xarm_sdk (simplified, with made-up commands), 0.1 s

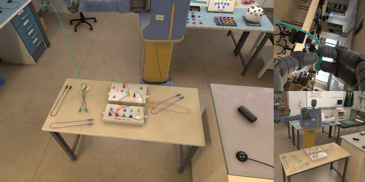R 584 -752 791, 85 49 -21, 11 22 97, 1, tips 0 -13 160, 15 9 161, -15 12 161. Base. Camera 1591 -227 1249, -64 -1 -77, -1 100 0
arm.set_servo_cartesian([583.7, -752.4, 791.4, 101.9, 7.5, 121.6])
arm.set_gripper_position(8)
arm.move_thumb(0.0, -13.2, 159.8)
arm.move_index(15.2, 9.2, 161.1)
arm.move_middle(-15.2, 12.0, 161.2)
base.move(0.0, 0.0, 0.0)

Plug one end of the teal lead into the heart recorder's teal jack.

arm.set_servo_cartesian([583.7, -752.3, 791.5, 101.9, 7.5, 121.6])
arm.set_gripper_position(3)
arm.move_thumb(0.0, 5.5, 147.5)
arm.move_index(15.2, -6.0, 151.7)
arm.move_middle(-15.2, -4.2, 151.9)
